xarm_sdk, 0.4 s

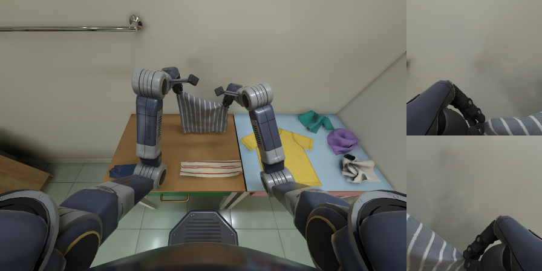R 589 -103 1029, 26 20 -94, 96 -5 26, 0, tips 15 35 125, 24 45 124, 7 48 125, -10 43 56, -22 42 51. L 588 102 1102, 38 -9 -92, -92 -4 -38, 0, tips 15 -34 124, 24 -47 124, 6 -47 124, -10 -43 56, -22 -42 51. Base. Head 0 54. Camera 106 0 1448, 58 0 -82, 0 -100 0
right.set_servo_cartesian([589.0, -103.2, 1029.3, 164.7, -12.1, 90.2])
right.set_gripper_position(0)
right.move_thumb(14.8, 35.4, 124.8)
right.move_index(23.9, 45.3, 124.0)
right.move_middle(6.7, 47.6, 124.8)
right.move_ring(-10.4, 43.3, 55.6)
right.move_little(-21.9, 41.9, 50.7)
left.set_servo_cartesian([587.9, 102.1, 1101.6, -157.6, -5.7, -89.6])
left.set_gripper_position(0)
left.move_thumb(15.1, -34.4, 123.7)
left.move_index(23.5, -46.6, 124.5)
left.move_middle(5.8, -47.1, 123.6)
left.move_ring(-10.0, -42.7, 56.1)
left.move_little(-21.8, -41.9, 50.6)
base.move(0.0, 0.0, 0.0)
head.move(0.1, 54.5)

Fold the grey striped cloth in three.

right.set_servo_cartesian([630.2, -103.2, 1031.3, 163.1, -12.1, 90.1])
right.set_gripper_position(5)
right.move_thumb(15.8, 48.0, 120.8)
right.move_index(22.3, 42.4, 122.5)
right.move_middle(5.9, 42.9, 122.3)
right.move_ring(-10.2, 43.0, 55.6)
right.move_little(-21.5, 41.8, 50.6)
left.set_servo_cartesian([628.7, 102.4, 1108.0, -155.7, -6.0, -89.9])
left.move_thumb(15.7, -42.8, 121.4)
left.move_index(21.9, -42.2, 122.7)
left.move_middle(5.5, -45.5, 122.8)
left.move_ring(-10.6, -42.2, 55.6)
left.move_little(-21.4, -41.9, 50.5)
base.move(0.0, 0.1, 0.0)
head.move(0.0, 54.5)
